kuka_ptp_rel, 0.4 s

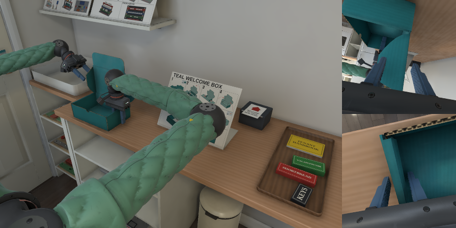R joints 94 15 -91 95 -87 89 -99, 739 141 25, 0 0 -100, 2 100 0, 35. L joints 95 65 -87 88 143 -76 -72, 812 396 168, 0 -82 -57, 100 -1 1, 51. Torso joints 519. Base. Camera -24 -576 661, 75 43 -51, 50 -87 1

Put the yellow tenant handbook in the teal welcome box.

R: PTP_REL {A1 3.45, A2 0.03, A3 2.97, A4 -0.77, A5 3.72, A6 3.74, A7 -0.43}
L: PTP_REL {A1 6.63, A2 8.47, A3 -0.92, A4 10.27, A5 -10.74, A6 1.75, A7 19.42}
L: GRIP(110.0)
SET_base({forward -0.1, left 0.0, turn_left 0.04})
